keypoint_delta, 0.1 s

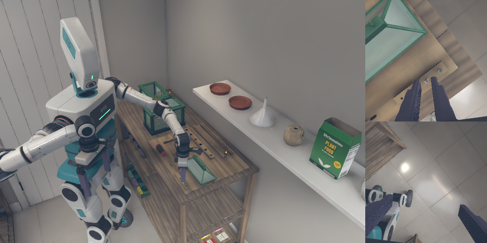R -332 817 797, 0 100 0, -32 0 -95, 128. L 2 1108 1098, 0 100 0, -3 0 -100, 20. Base. Camera 1159, 0 56 83, 100 0 0

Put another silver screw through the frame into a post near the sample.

L500514500
